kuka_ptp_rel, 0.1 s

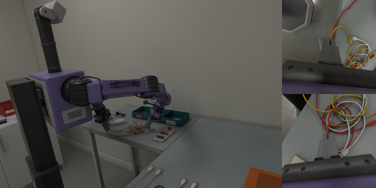R joints 87 28 62 68 110 89 -144, 488 -119 43, -47 37 -80, 62 79 0, 2. L joints 74 25 76 131 19 113 172, 288 34 63, 20 7 -98, 97 16 21, 2. Torso joints 759. Base. Camera -226 -1012 573, 59 76 -26, 76 -64 -12

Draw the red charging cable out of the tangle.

R: GRIP(0.0)
L: GRIP(0.3)
